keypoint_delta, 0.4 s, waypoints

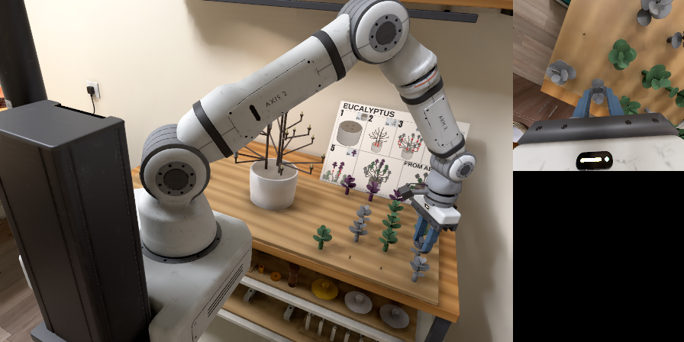R 447 540 669, -1 100 0, -16 0 99, 29. Base. Camera 1466, 3 48 88, 100 -5 0

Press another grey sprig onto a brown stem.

R500500500495500529505500472 B500500500
